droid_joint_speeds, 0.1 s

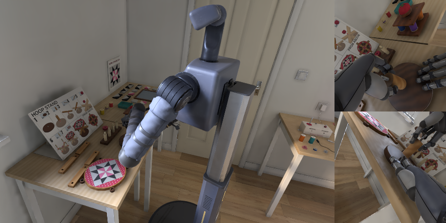R joints -13 13 -12 96 61 -49 -70, 377 -86 826, 15 26 -96, 48 83 30, 30, tips 56 104 74, 27 143 95, 4 155 100, -17 145 97, -40 121 87. L joints 20 21 -52 110 5 -77 42, 461 37 946, 0 0 -100, -97 26 0, 26, tips 14 -25 125, 23 -65 125, 6 -67 125, -10 -43 56, -22 -42 51. Torso joints 870. Base. Camera -254 792 1650, 46 -75 -48, -83 -56 8

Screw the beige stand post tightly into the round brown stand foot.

[0.00, 0.00, 0.00, 0.00, 0.00, 0.00, 0.00, 0.71, 0.000, 0.000, 0.000, 0.000, -0.014, 0.017, 0.000, -0.006, 0.011, 0.000, -0.012, 0.014, 0.000, 0.000, 0.000, -0.04, -0.03, -0.03, -0.14, -0.07, 0.14, 0.02, 0.88, 0.009, 0.001, -0.005, 0.000, 0.000, 0.000, 0.000, 0.000, 0.000, 0.000, 0.000, 0.000, 0.000, 0.000, 0.000, 0.000, 0.000, 0.000, 0.00]
